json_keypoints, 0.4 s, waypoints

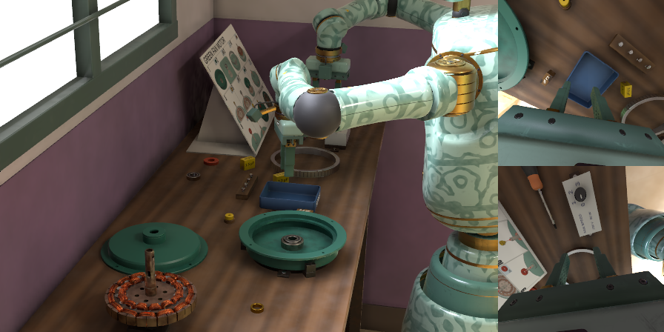R 454 -174 135, 0 -1 -100, -100 -6 0, 45. L 442 221 98, 0 3 -100, 46 -89 -2, 39. Base. Camera -54 1906 801, 31 -88 -37, -94 -33 1
{"right": {"points": [453.8, -172.4, 255.1, 486.6, -171.8, 135.2, 421.7, -175.5, 135.0]}, "left": {"points": [442.0, 217.6, 217.6, 455.2, 194.5, 97.0, 428.3, 247.0, 98.4]}, "base": [0.0, 0.0, 0.000]}

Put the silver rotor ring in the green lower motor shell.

{"right": {"points": [444.6, -156.3, 243.1, 467.2, -138.1, 123.2, 423.8, -175.0, 123.0]}, "left": {"points": [479.5, 106.6, 219.7, 477.5, 79.7, 99.1, 484.5, 138.3, 100.4]}}
